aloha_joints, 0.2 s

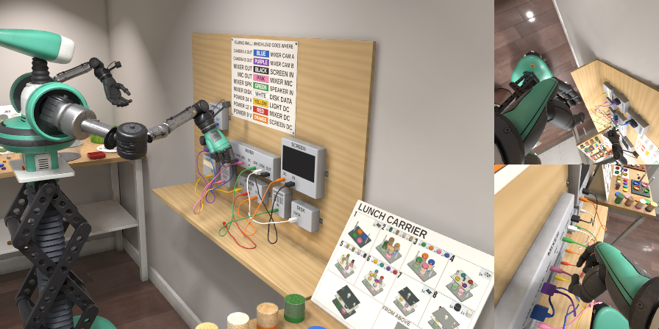R joints 64 57 -56 92 44 -95 130, 571 -384 241, 45 20 -87, -6 -96 -25, 7, tips 17 31 106, 18 63 108, 6 43 74, -10 41 66, -21 40 59. L joints -21 83 44 120 117 -75 134, 407 254 407, 35 -91 -21, -10 -25 96, 20, tips 15 -29 124, 21 -64 125, 4 -65 125, -12 -65 122, -28 -67 109. Torso joints 389. Base. Camera -301 -1935 737, 50 82 -28, 85 -52 1
[-0.374, 1.457, 0.761, 2.094, 2.042, -1.310, 2.335, 0.21, 0.015, -0.029, 0.124, 0.021, -0.064, 0.125, 0.004, -0.065, 0.125, -0.012, -0.065, 0.122, -0.028, -0.067, 0.109, 1.110, 1.000, -0.977, 1.613, 0.770, -1.660, 2.275, 0.07, 0.017, 0.031, 0.106, 0.018, 0.063, 0.108, 0.006, 0.043, 0.074, -0.010, 0.041, 0.066, -0.021, 0.040, 0.059, 0.389, 0.000, 0.000, 0.000]

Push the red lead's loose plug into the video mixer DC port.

[-0.374, 1.458, 0.760, 2.093, 2.042, -1.310, 2.335, 0.21, 0.015, -0.029, 0.124, 0.021, -0.064, 0.125, 0.004, -0.065, 0.125, -0.012, -0.065, 0.122, -0.028, -0.067, 0.109, 1.018, 1.197, -0.950, 1.889, 0.768, -1.624, 2.312, 0.07, 0.017, 0.031, 0.106, 0.018, 0.063, 0.108, 0.006, 0.043, 0.074, -0.010, 0.041, 0.066, -0.021, 0.040, 0.059, 0.389, 0.000, 0.000, 0.000]
